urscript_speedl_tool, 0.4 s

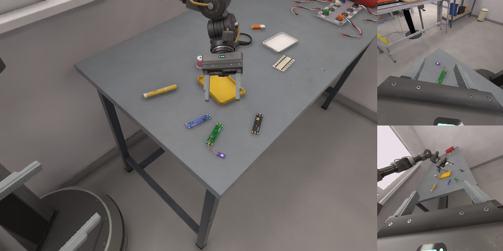R -179 354 148, 53 15 84, 79 28 -55, 110. L 103 477 486, -3 45 -89, -98 19 12, 72. Camera 618, 2 78 63, 100 -2 0

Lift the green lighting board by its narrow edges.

speedl(in_tool([0.000, 0.000, 0.000, 0.00, 0.00, 0.00]), a=5) # right
rq_move(0) # right
speedl(in_tool([-0.079, 0.017, 0.078, -0.56, -0.37, 0.06]), a=5) # left
rq_move(88) # left
